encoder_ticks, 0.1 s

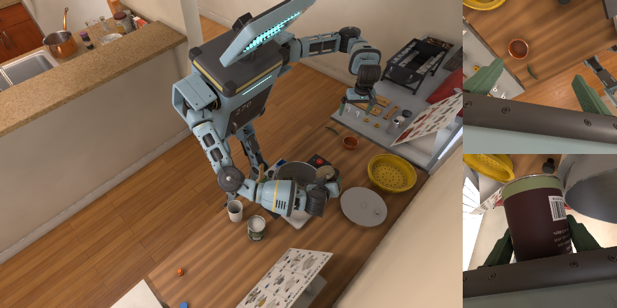R joints 82 19 -65 58 121 -74 68, 560 -13 236, -22 85 -49, -76 -46 -46, 75. L joints 111 62 -86 111 94 -95 5, 441 318 311, 0 0 -100, -71 -71 0, 107. Torso joints 475. Base. Camera 782 -664 1209, -49 37 -79, 67 74 -7
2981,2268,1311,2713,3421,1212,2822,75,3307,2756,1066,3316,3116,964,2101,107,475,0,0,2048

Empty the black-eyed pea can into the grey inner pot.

2915,2321,1357,2830,3382,1320,2693,69,3306,2756,1065,3316,3115,964,2101,107,475,0,0,2048
